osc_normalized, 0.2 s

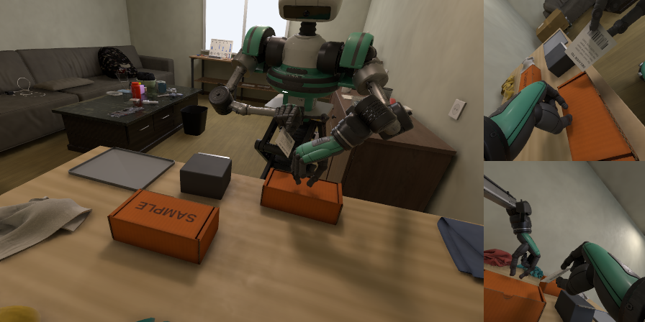R 462 120 161, 88 18 -44, 46 -6 89, 8, tips 15 30 124, 15 62 125, 7 43 74, -10 40 66, -21 39 60. L 589 223 91, 0 0 -100, -32 95 0, 4, tips 15 -33 123, 16 -60 124, 6 -43 69, -10 -41 61, -21 -40 56. Base. Camera 1135 327 412, -78 -41 -46, -50 86 8

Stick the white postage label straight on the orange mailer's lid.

[-0.001, -0.011, 0.005, 0.000, 0.000, 0.000, 0.84, 0.000, 0.000, 0.000, 0.000, 0.000, 0.000, 0.000, 0.000, 0.000, 0.000, 0.000, 0.000, 0.000, 0.000, 0.000, 0.000, -0.002, 0.003, 0.000, 0.000, 0.000, 0.76, 0.000, 0.000, 0.000, 0.000, 0.000, 0.000, 0.000, 0.000, 0.000, 0.000, 0.000, 0.000, 0.000, 0.000, 0.000, 0.000, 0.000, 0.000]
